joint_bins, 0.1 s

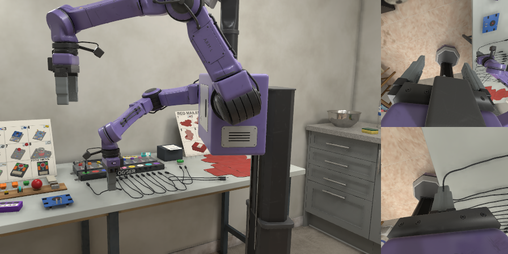R joints 81 41 75 103 -76 -86 -111, 465 -141 66, -1 0 -100, 36 -93 0, 2. L joints 156 0 15 79 22 -93 43, 537 151 429, 0 0 -100, 0 -100 0, 94. Torso joints 833. Base. Camera 284 1118 503, -10 -98 -16, -100 9 1

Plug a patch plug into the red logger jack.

123 123 128 124 123 131 129 0 128 128 128 128 128 128 128 255 128 128 128 128
